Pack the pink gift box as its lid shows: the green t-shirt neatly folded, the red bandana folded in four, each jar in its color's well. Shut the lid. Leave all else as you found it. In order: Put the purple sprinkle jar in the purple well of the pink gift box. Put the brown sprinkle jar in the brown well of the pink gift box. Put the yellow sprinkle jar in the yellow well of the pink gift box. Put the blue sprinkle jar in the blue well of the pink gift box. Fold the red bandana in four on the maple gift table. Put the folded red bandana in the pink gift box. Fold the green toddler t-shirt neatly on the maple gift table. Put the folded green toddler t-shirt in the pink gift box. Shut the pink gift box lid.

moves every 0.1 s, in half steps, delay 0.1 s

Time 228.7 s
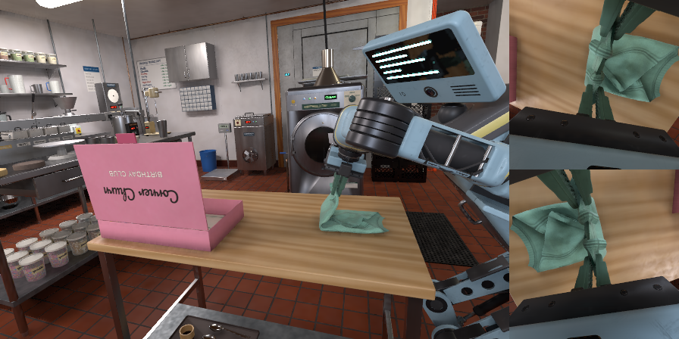C514 R567585488468595495408470527008e616534561 L561584465476594522592530473007e554520379

R530520490501500504500 L530522490500500506500
R527524490501500507500 L530524493501500504500
R528530492501500507500 L528530492501500504500
R527532493503500506500 L527532490501500507500
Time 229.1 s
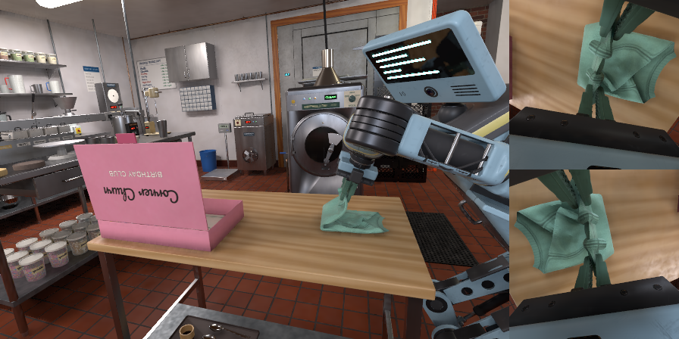C514 R574590486464593496410466527008e616536562 L567590463472593523590534474007e554520381

R526534492503500506500 L526534492501500507500
R523538492501500507500 L524538493503500506500
R521540493501500507500 L520540495503500506500
R517538495503500506500 L516538496501500507500
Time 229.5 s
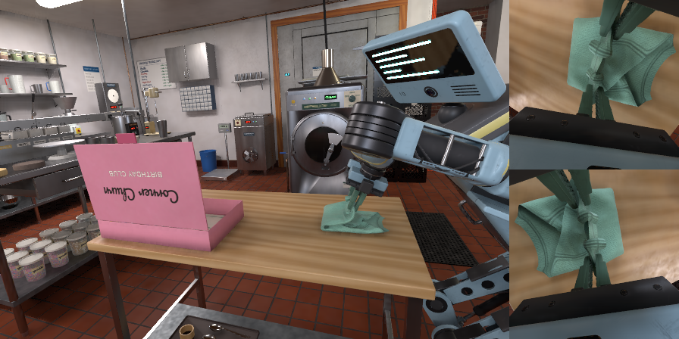C514 R579598484459591497412461526008e615540561 L572598462467591524589538474007e553523385

R513534496501500504500 L511534497501500507500e496510521
R509528497501500504500 L509528497501500504500
R507522499501500504500 L507522499500500503500
R504514499 L504514499
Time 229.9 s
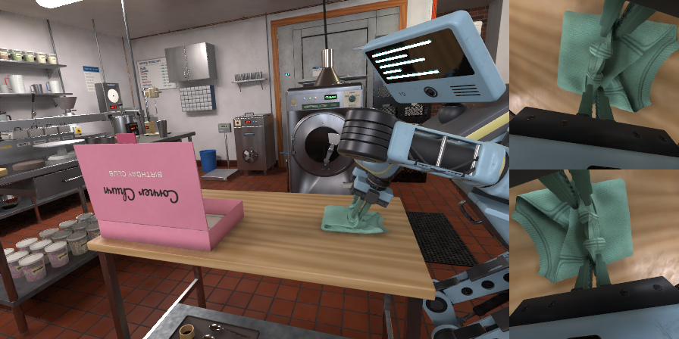C514 R581604483456590498413458526008e614544561 L574604461464590525587542474007e552526389

hold
hold
hold
R499500501 L499500501
R497500503e501490499 L497500500 B499500500
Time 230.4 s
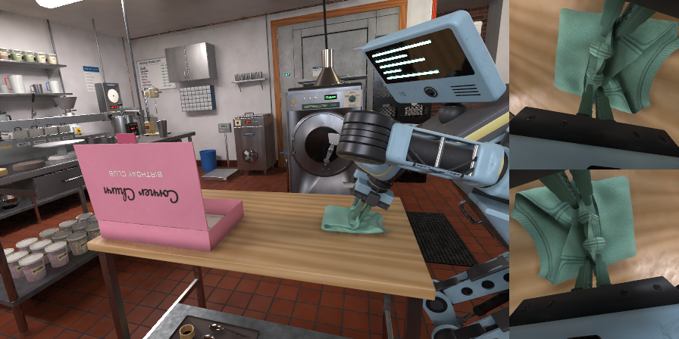C514 R581605483456590499413458526008e613544560 L574605461464590525587542474007e552526389

R496500501e500492497 L496500501 B498500500
R496500501 L496500501 B497500500
R494500503 L493500501 B497500500
R491500503 L491500503 B496500500
